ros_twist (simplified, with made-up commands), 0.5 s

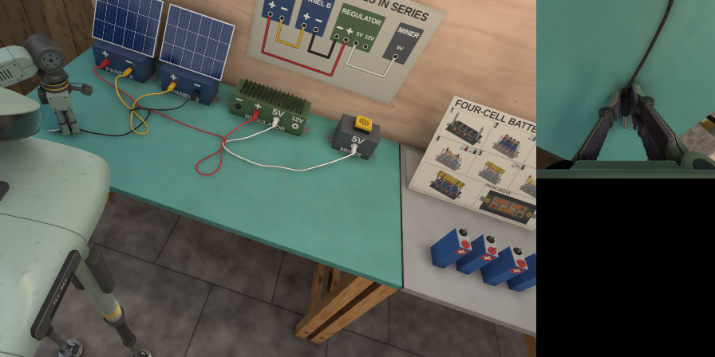R 558 114 979, 0 0 -100, -88 -48 0, 16. Base. Camera -163 -396 1761, 64 -12 -76, 7 -98 21

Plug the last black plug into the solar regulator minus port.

twist: {linear: {x: 0.006, y: -0.019, z: 0.061}, angular: {x: 0.00, y: 0.00, z: -0.11}}
gripper: {position: 0.000}
cmd_vel: {linear: {x: 0.000, y: 0.000}, angular: {z: 0.000}}
